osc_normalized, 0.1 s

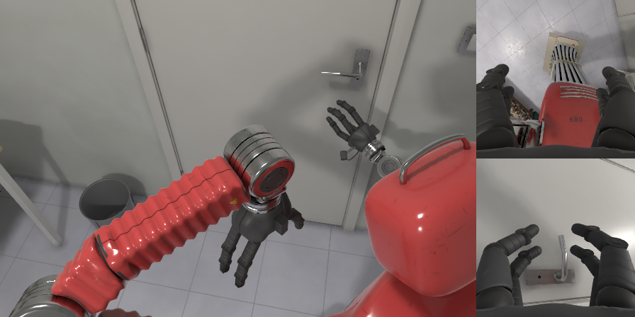R 612 -356 965, 98 8 19, -21 23 95, 45, tips 18 -31 147, 18 30 146, -18 30 146, -18 -30 146. L 248 156 1251, 0 0 -100, 21 -98 0, 126, tips 18 74 147, 18 -74 147, -18 -74 147, -18 74 147. Camera -46 340 1931, 55 -29 -78, -54 -84 -7

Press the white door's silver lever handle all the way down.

[0.015, -0.022, 0.027, 0.049, 0.017, -0.101, 0.28, 0.000, 0.000, 0.000, 0.000, 0.000, 0.000, 0.000, 0.000, 0.000, 0.000, 0.000, 0.000, 0.000, 0.000, 0.000, 0.000, 0.000, 0.000, -1.00, 0.000, 0.000, 0.000, 0.000, 0.000, 0.000, 0.000, 0.000, 0.000, 0.000, 0.000, 0.000]
